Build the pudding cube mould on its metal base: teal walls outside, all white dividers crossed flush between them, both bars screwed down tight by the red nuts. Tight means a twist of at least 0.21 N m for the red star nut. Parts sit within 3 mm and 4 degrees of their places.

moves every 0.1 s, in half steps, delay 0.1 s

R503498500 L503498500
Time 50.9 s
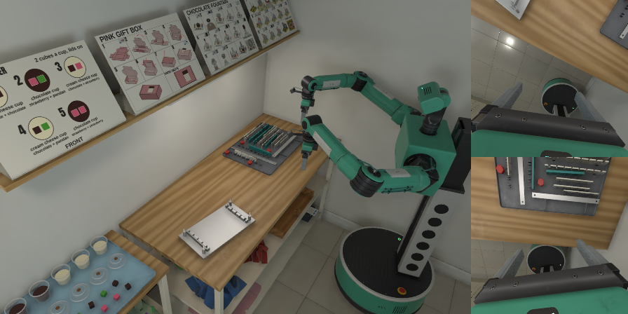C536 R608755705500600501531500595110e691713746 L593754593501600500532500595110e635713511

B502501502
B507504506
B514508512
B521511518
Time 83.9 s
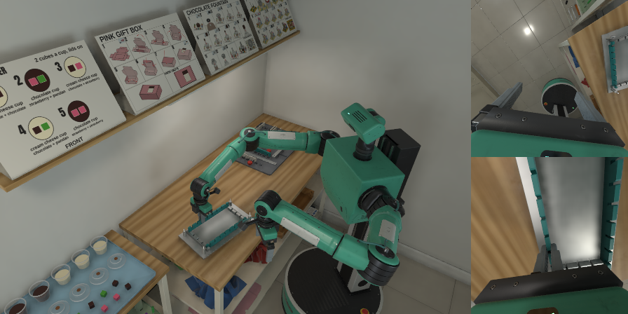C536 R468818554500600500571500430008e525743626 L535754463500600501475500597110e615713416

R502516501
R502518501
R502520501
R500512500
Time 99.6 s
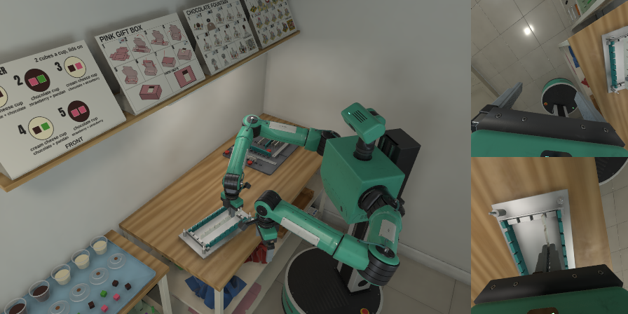C536 R504812557500600501571501429003e528736644 L535754463500600501475500597110e615713416

R502520501e498510493
R502516501
R502512501
R503512502
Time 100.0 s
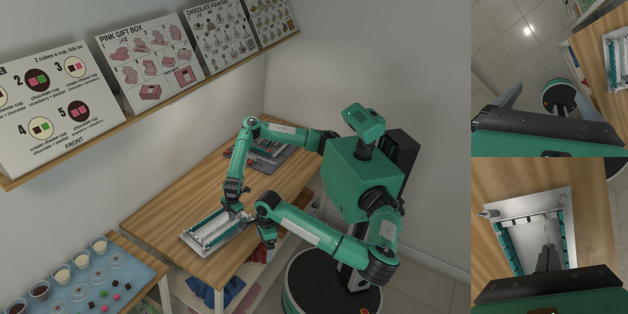C536 R504817557499600501571501429003e528737644 L535754463500600501475500597110e615713416

R503514502
R502514501
R500512500
R502508501
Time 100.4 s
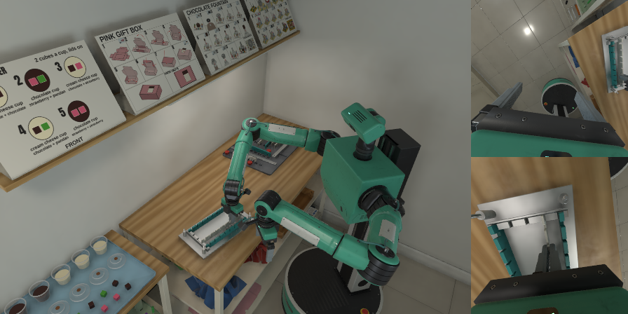C536 R504821557499600501571501429003e528739643 L535754463500600501475500597110e615713416

R502504501
hold
hold
R502502501498500499512
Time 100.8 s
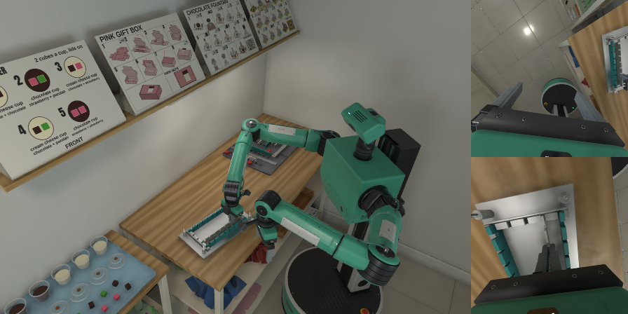C536 R504822557500600501571501429003e528740643 L535754463500600501475500597110e615713416

hold
hold
hold
R502492501
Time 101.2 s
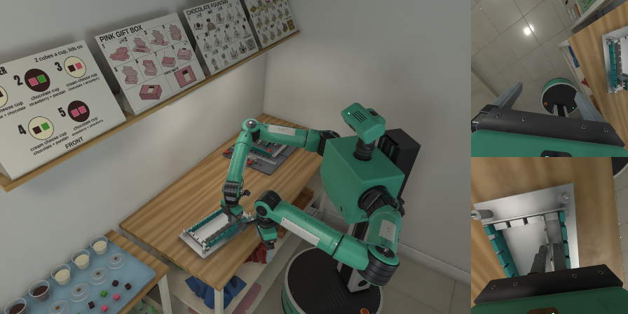C536 R504822557500600500571500429015e528740643 L535754463500600501475500597110e614713416

R502470501
R502444507
R509432533
R516436564500498500500
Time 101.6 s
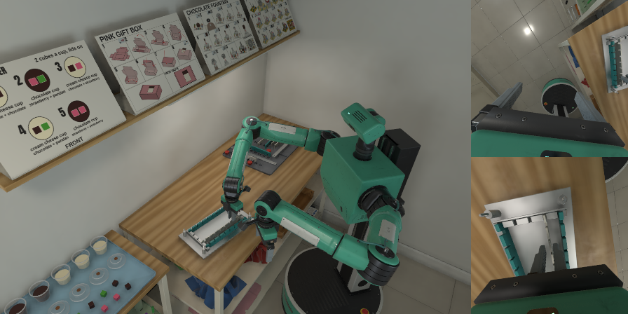C536 R504814558500600500571500429015e528737644 L535754463500600501475500597110e615713416

R520456587
R521476601500498500500
R523492606e543494590
R523498606501496498500
